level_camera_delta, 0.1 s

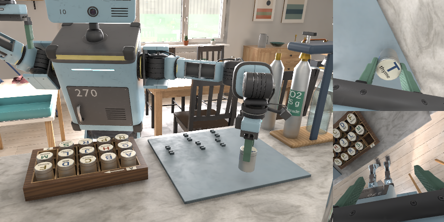R -494 115 895, 0 100 0, -100 0 3, 110. L 248 401 719, 0 100 0, -39 0 -92, 46. Base. Camera 505, 0 35 94, 100 -1 0

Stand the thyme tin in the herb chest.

R500500500 L472462503500501500492 B500500500
